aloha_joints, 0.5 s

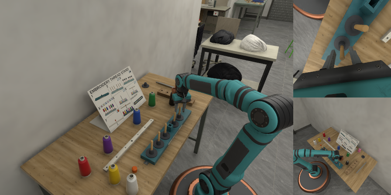R joints 40 -16 126 0 70 11, 378 -266 95, 0 0 -100, 77 63 0, 42. Base. Camera 127 733 883, 37 -74 -57, -89 -45 1
[0.699, -0.277, 2.197, 0.001, 1.216, 0.184, 0.38, 0.000, 0.000, 0.000]

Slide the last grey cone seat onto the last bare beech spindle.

[0.694, -0.233, 2.052, 0.001, 1.319, 0.189, 0.38, 0.000, 0.000, 0.000]
